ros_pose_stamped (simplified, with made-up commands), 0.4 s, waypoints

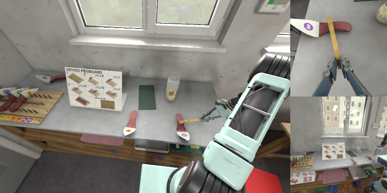R 457 -214 50, 0 50 -87, 96 24 14, 13. Base. Head 6 49. Camera -3 143 764, 66 7 -75, 10 -99 0
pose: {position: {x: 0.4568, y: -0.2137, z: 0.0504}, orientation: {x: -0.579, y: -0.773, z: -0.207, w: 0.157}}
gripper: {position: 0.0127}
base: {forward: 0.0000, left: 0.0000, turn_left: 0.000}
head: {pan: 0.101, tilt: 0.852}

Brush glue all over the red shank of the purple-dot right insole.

pose: {position: {x: 0.4261, y: -0.2190, z: 0.0439}, orientation: {x: -0.571, y: -0.773, z: -0.245, w: 0.130}}
gripper: {position: 0.0092}
base: {forward: 0.0000, left: -0.0001, turn_left: 0.000}
head: {pan: 0.098, tilt: 0.850}
